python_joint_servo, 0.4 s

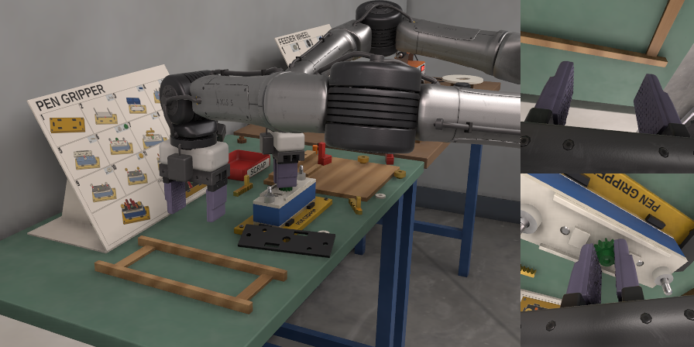R joints 101 28 -112 95 99 -73 42, 547 -116 85, 0 0 -100, -37 93 0, 17. L joints 100 27 -106 71 102 -82 114, 644 188 138, 0 0 -100, -95 31 0, 62. Torso joints 287. Base. Camera 379 1118 518, 16 -93 -32, -99 -17 0
right.servo_j([1.760, 0.483, -1.948, 1.650, 1.723, -1.273, 0.732])
right.gripper.move(0.017)
left.servo_j([1.748, 0.479, -1.851, 1.242, 1.783, -1.438, 1.982])
left.gripper.move(0.062)
torso.move(0.287)
base.move(0.000, 0.000, 0.000)

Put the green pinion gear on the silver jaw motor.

right.servo_j([1.772, 0.485, -1.940, 1.652, 1.734, -1.287, 0.730])
right.gripper.move(0.027)
